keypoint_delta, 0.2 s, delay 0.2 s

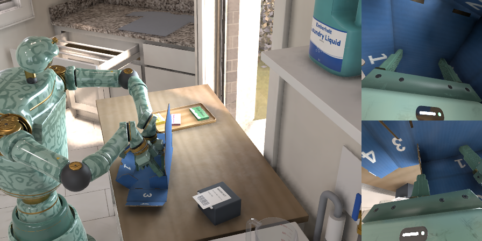R -112 976 1325, 50 87 -3, 4 1 100, 0. L -160 1041 1451, 0 99 -10, 100 0 -7, 94. Base. Camera 1057, -2 49 87, 100 3 0

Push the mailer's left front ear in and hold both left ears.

R506512499497501495497502504 L485454523475500517528500510 B500500500
